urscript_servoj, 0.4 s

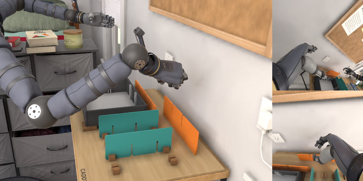R joints 32 47 13 83 65 -73 22, 617 -478 1039, 35 57 -74, 91 -39 13, 31, tips 15 24 124, 24 69 125, 6 70 125, -10 40 65, -21 39 59. L joints 106 66 -116 101 29 18 145, 599 186 1137, 7 -99 -14, -100 -6 -6, 96, tips 15 12 123, 21 -106 124, 4 -106 125, -13 -107 122, -28 -104 102. Torso joints 674. Camera 143 -1235 1373, 39 84 -39, 91 -41 2
servoj([0.5564, 0.8161, 0.2322, 1.4439, 1.1355, -1.2796, 0.3921]) # right
rq_move(173) # right
set_thumb([0.015, 0.024, 0.124]) # right
set_index([0.024, 0.069, 0.125]) # right
set_middle([0.006, 0.070, 0.125]) # right
set_ring([-0.010, 0.040, 0.065]) # right
set_little([-0.021, 0.039, 0.059]) # right
servoj([1.8573, 1.1565, -2.0331, 1.7553, 0.5106, 0.3211, 2.5288]) # left
rq_move(0) # left
set_thumb([0.015, 0.012, 0.123]) # left
set_index([0.021, -0.106, 0.124]) # left
set_middle([0.004, -0.106, 0.125]) # left
set_ring([-0.013, -0.107, 0.122]) # left
set_little([-0.028, -0.104, 0.102]) # left
set_torso([0.674])

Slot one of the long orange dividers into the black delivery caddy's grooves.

servoj([0.7613, 0.7693, 0.0100, 1.1148, 1.1083, -1.2567, 0.0493]) # right
rq_move(164) # right
set_thumb([0.015, 0.022, 0.124]) # right
set_index([0.023, 0.071, 0.125]) # right
set_middle([0.006, 0.072, 0.125]) # right
set_ring([-0.010, 0.040, 0.066]) # right
set_little([-0.021, 0.039, 0.060]) # right
servoj([1.8570, 1.1572, -2.0330, 1.7558, 0.5103, 0.3223, 2.5284]) # left
